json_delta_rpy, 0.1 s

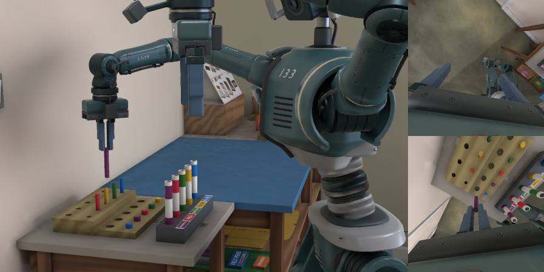R 513 -283 232, 2 0 -100, -92 -39 -2, 11. L 358 402 436, 0 0 -100, 0 -100 0, 110. Base. Camera 451 1312 563, -12 -97 -19, -99 12 -1

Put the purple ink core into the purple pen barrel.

{"right": {"position": {"x": -22.2, "y": 8.8, "z": 6.9}, "grip": 0.07}}
